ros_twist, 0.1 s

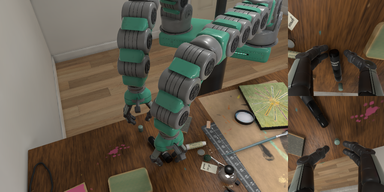R 722 -110 68, 0 0 -100, 50 -87 0, 34, tips 0 -26 146, 12 25 146, -12 25 147. L 818 37 21, -3 -4 -100, 75 -66 1, 39, tips 0 29 146, 12 -27 146, -12 -28 147. Camera 1246 208 710, -66 -37 -66, -43 90 -7

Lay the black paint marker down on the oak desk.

right_twist: {linear: {x: 0.000, y: 0.000, z: 0.000}, angular: {x: 0.00, y: 0.00, z: 0.00}}
right_gripper: {position: 0.034}
right_thumb: {thumb_x: 0.000, thumb_y: 0.000, thumb_z: 0.000}
right_index: {index_x: 0.000, index_y: 0.000, index_z: 0.000}
right_middle: {middle_x: 0.000, middle_y: 0.000, middle_z: 0.000}
left_twist: {linear: {x: -0.005, y: 0.011, z: 0.131}, angular: {x: 0.00, y: 0.00, z: -0.08}}
left_gripper: {position: 0.039}
left_thumb: {thumb_x: 0.000, thumb_y: 0.000, thumb_z: 0.000}
left_index: {index_x: 0.000, index_y: 0.000, index_z: 0.000}
left_middle: {middle_x: 0.000, middle_y: 0.000, middle_z: 0.000}
